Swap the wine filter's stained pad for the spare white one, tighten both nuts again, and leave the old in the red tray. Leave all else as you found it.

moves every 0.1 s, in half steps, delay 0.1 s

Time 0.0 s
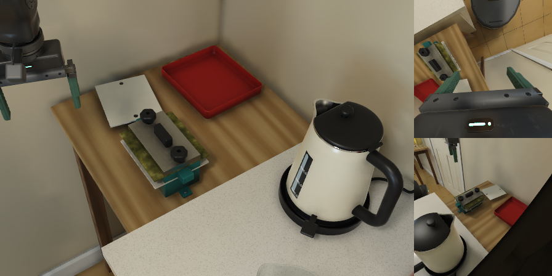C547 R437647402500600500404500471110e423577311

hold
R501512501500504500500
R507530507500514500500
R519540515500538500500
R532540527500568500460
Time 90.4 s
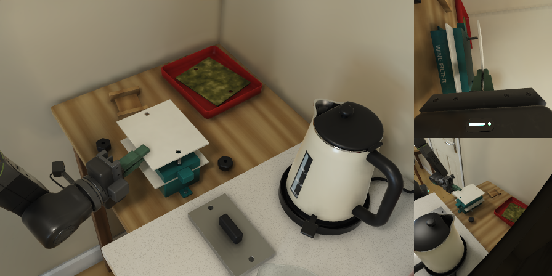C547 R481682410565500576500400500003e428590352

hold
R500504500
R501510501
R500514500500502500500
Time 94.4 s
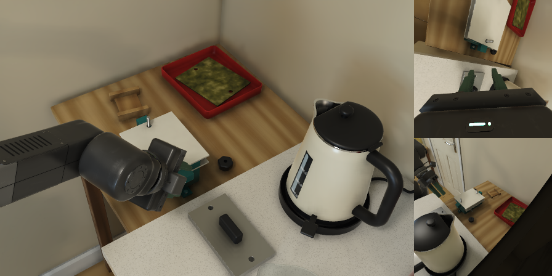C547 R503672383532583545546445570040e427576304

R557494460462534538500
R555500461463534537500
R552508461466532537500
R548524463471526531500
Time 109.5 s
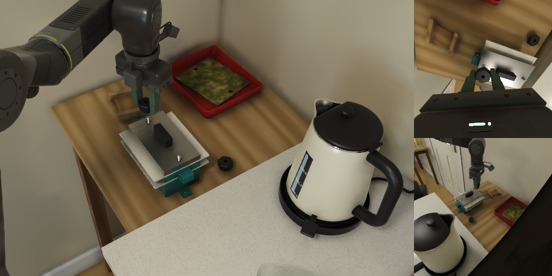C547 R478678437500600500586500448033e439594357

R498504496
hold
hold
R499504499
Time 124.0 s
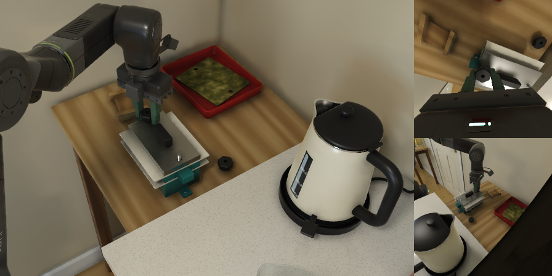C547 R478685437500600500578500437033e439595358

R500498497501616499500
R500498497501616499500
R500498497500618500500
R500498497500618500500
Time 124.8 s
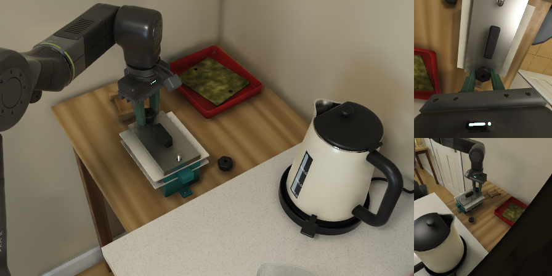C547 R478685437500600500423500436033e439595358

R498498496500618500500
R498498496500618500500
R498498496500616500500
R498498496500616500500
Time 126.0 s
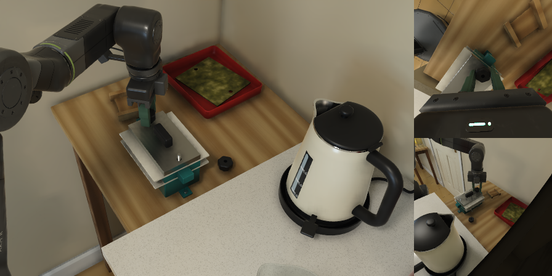C547 R479685437500600500538500592033e439595358

R497500497500616500500
R497500497500616500500
R497500497500618500500
R497500497500610500510
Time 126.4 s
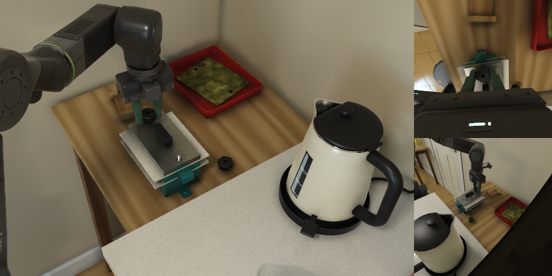C547 R478685437500600500596500529033e439595358

R499498499500568500500
R499498499500524500500
hold
hold
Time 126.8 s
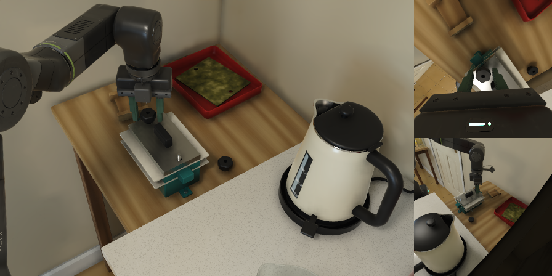C547 R478685437500600500600500499043e439595358

hold
R498498496500492500500
R498498496500452500500
R500498497500408500500
R499498499501386501500
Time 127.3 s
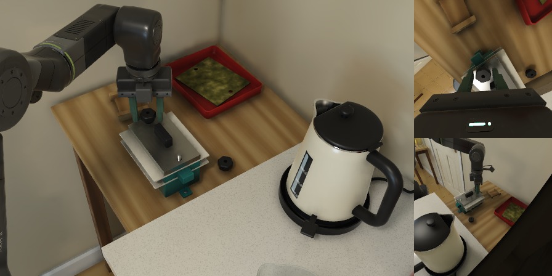C547 R478685437500600500597500524043e439595359

R499498499501382501500
R498498496501382499500
R498498496501382499500
R499498499500384500500
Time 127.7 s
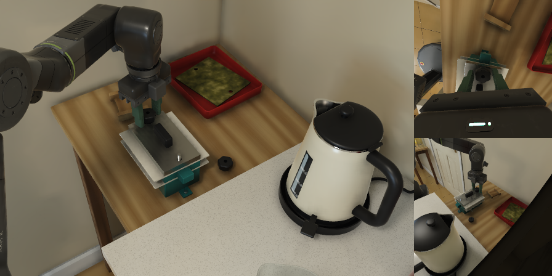C547 R478685437500600500543500590043e439595358

R499498499500384500500
R499498499500382500500
R498496496500382500500
R498498496500382500500
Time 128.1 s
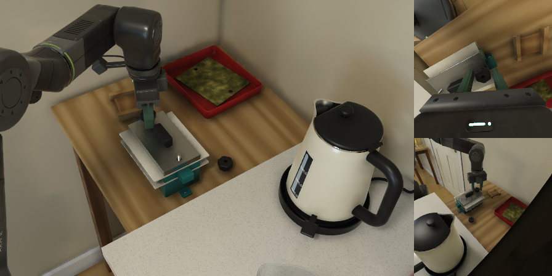C547 R478685437500600500458500591043e439595358

R500498497500382500500
R499498499500382500500
R499498499500384500500
R497498497500384500500
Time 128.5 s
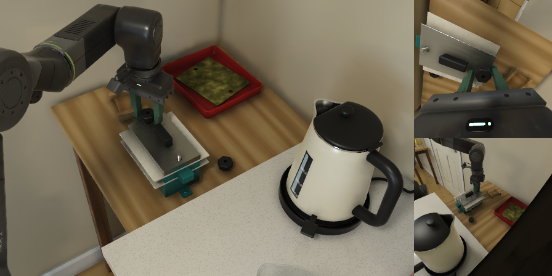C547 R478685437500600500403500524043e440595358

R498498496500382500500
R498498496501382499500
R500498497501382499500
R499498499500382500500
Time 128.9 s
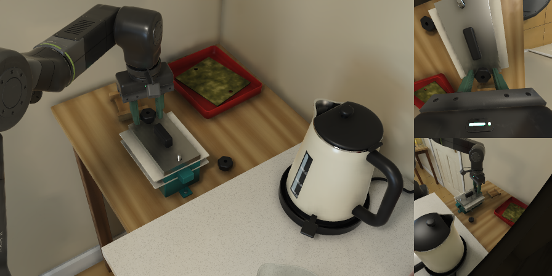C547 R478685437500600500420500440043e439595358

R499498499500384500500
R499498499500384500500
R498496496500382500500
R500498497500382500500
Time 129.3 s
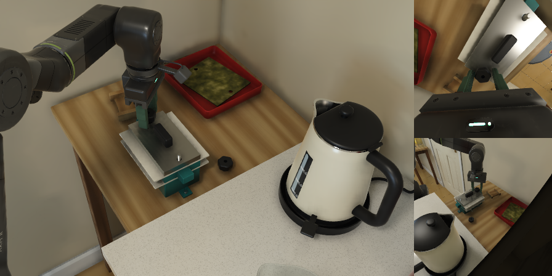C547 R478685437500600500495500400043e439595358

R499498499500382500500
R499498499500382500500
R497498497501390501483
R498498496501432501500
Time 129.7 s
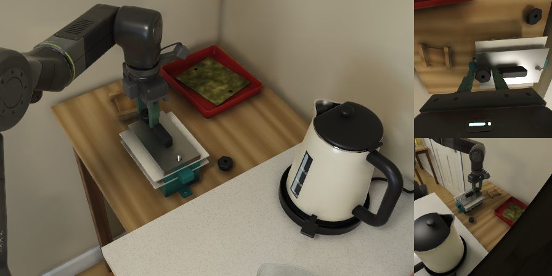C547 R478685437500600500574500433043e439595359

hold
R499498499501496499500
hold
R500496497500500500500
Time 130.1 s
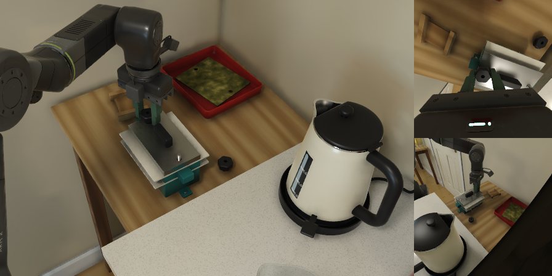C547 R478685437500600500586500449033e439595358

hold
R500496497500500500492
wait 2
R499496499500550500500
R499496499500600500500
R500498497500616500500
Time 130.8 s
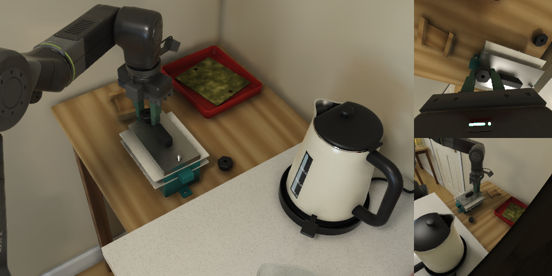C547 R478685437500600500570500429033e439595358

R500498497500616500500
R500498497500618500500
R500498497500618500500
R500498497500618500500
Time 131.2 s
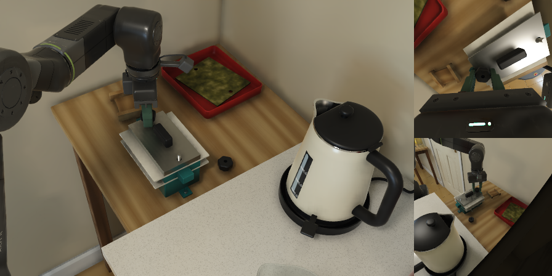C547 R478685437500600501490501400033e439595358

R498498496500618500500
R498498496500618500500
R498498496499618501500
R498498496499618501500
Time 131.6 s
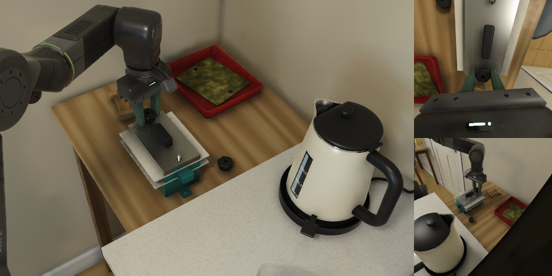C547 R478685437500600501417501445033e439595358

R498498496499616501500
R498498496499616501500
R498498496500618500500
R498498496500618500500
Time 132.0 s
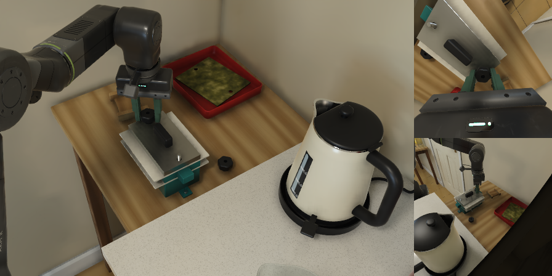C547 R478685437501600500404500529033e439595358

R498498496500618500500
R498498496501618501500
R498498496501618501500
R498498496500618500500
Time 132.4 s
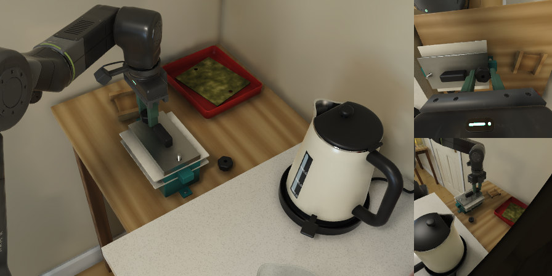C547 R479685437500600500462500593033e439595358

R497498497500618500500
R497498497500618500500
R497498497500618500500
R497498497500618500500
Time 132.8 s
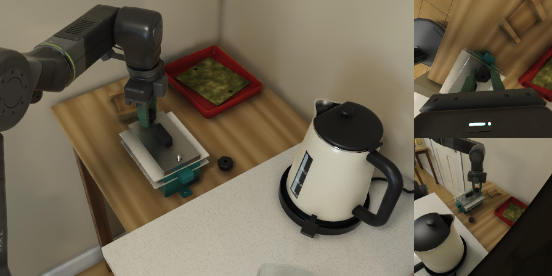C547 R479686437500600500548500588033e440595359

R497498497500616500500
R497498497501616499500
R497498497501610499510
R499498499500570500500
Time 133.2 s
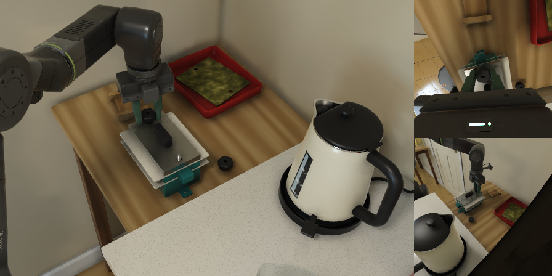C547 R478686437500600500598500519033e439595358

hold
R500498497
R500498497501492499500
R500498497501452499500
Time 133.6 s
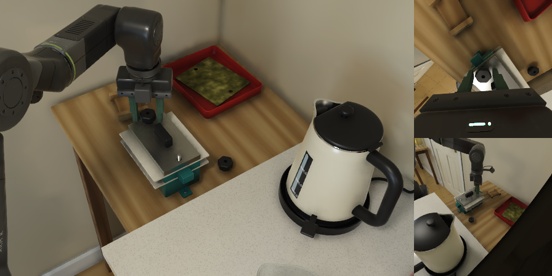C547 R478686437500600500600500500043e439595358

R499498499500408500500
R497498497500388500500
R498498496500384500500
R498496496500384500500
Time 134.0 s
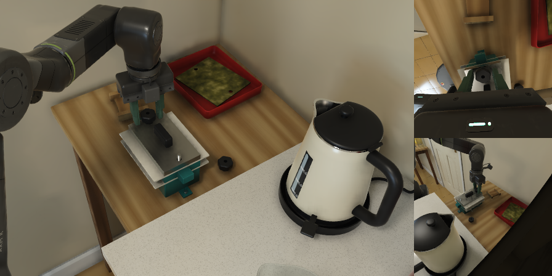C547 R478686437500600500578500562043e439595358

R499498499500384500500
R499498499500384500500
R499498499500384500500
R500496497501384501500
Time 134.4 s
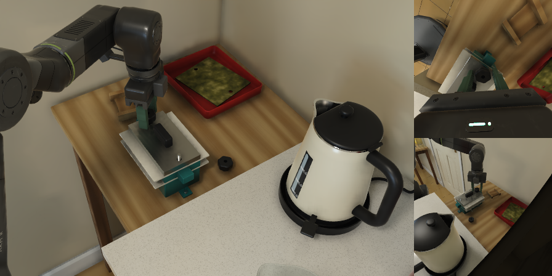C547 R478686437500600500503500600043e439595359

R500498497501386501500
R498498496500386500500
R497498497500392500483
R499498499500432500500
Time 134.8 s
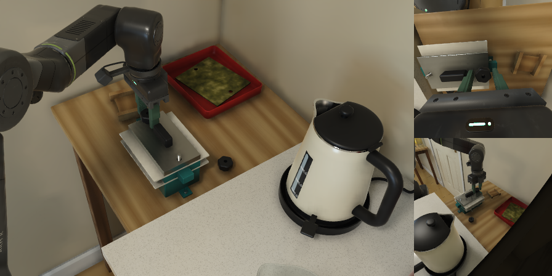C547 R478686437500600500426500567043e440595359

R500498497501476499500
hold
R497496497500500500500
hold
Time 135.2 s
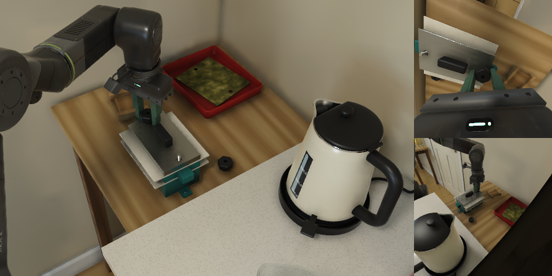C547 R478686437500600500414500551033e439595358

hold
R498496496500500500492
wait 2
R498496496500548500500
R498496496500596500500
R498498496500612500500
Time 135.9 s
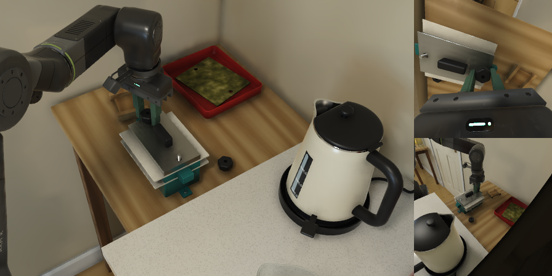C547 R478686437500600500428500570033e439595358

R498498496500614500500
R498498496500614500500
R498498496500614500500
R498498496500614500500
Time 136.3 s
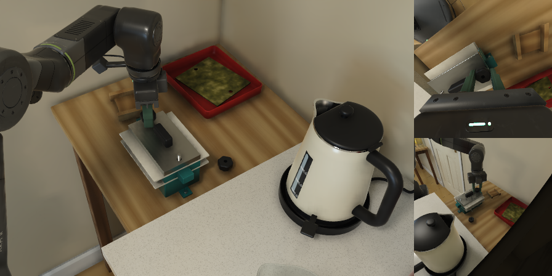C547 R478686437500600500504500600033e439595358

R498498496500616500500
R498498496500616500500
R498498496500612500500
R498498496500596500500
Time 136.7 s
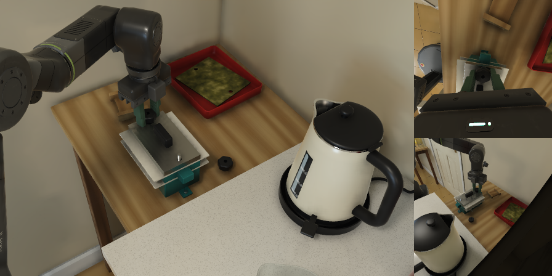C547 R478686437500600500578500562033e439595358

R498496496500580500500
R498496496500572500500
R498496496500566500500
R498496496500544500500
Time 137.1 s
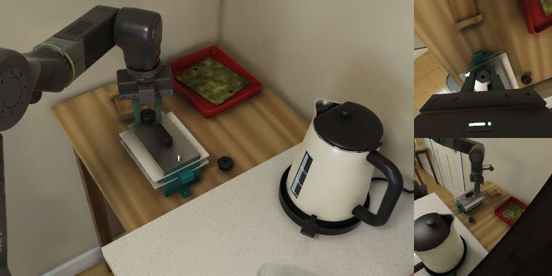C547 R478686437500600500600500509033e439595358

hold
hold
hold
R498496496500504500510
hold
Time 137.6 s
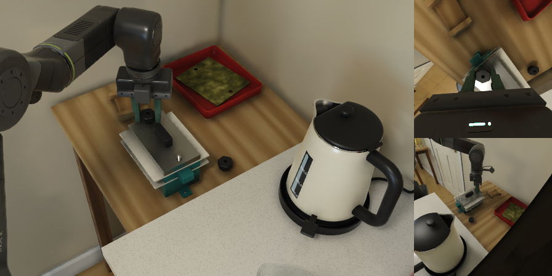C547 R478686437500600500600500497033e439595358

hold
hold
hold
R499500499
hold
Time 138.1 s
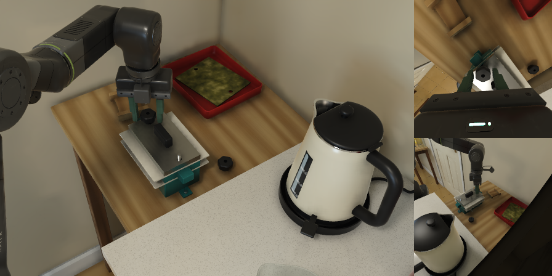C547 R478685436500600500600500496043e439595358

hold
hold
R500476497
R500454497500498500500
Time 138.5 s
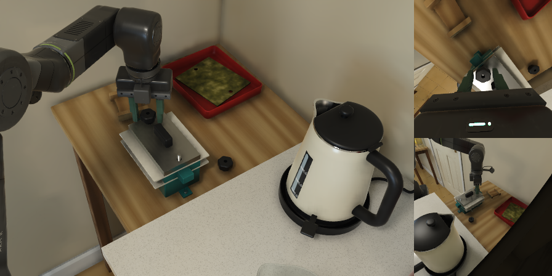C547 R478685437500600500600500496043e439595358

R507438496500482500500
R515438492500462500500
R534460487500438500500
R549486483500416500507
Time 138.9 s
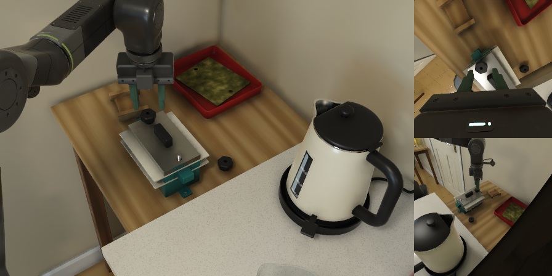C547 R481673436500600500599500516043e440593355

R556508481500402500500
R557520480500396500500
R557528480500396500500
R557530480500394500500
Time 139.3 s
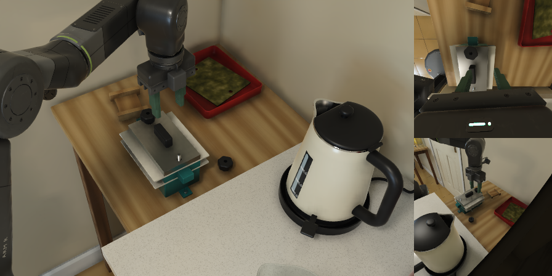C547 R494676432500600500563500578050e446595356

R556528481500394500500
R556528481500394500500
R554530480500394500500
R556530478501394499500
